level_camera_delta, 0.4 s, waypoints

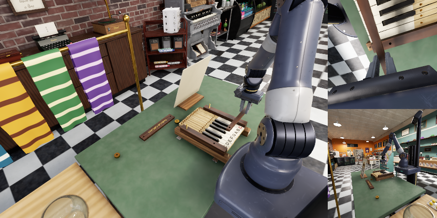R 371 572 689, 0 100 0, -73 0 69, 17. Base. Camera 712, -4 61 79, 100 6 0

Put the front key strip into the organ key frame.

R500500500500500500484 B466568500
